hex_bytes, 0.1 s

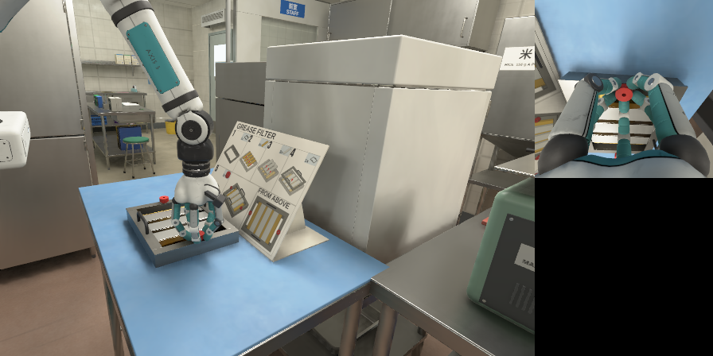R -147 355 631, 0 100 0, -97 0 25, 24, tips 0 -20 147, 20 -6 147, 12 17 147, -11 16 147, -19 -5 147. Base. Camera 408, 1 32 95, 100 -4 0

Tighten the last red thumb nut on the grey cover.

7FC804800801801A77F278008317EE7FE8047F27EE7EF7ED80E7ED7E981880A7EB800800800
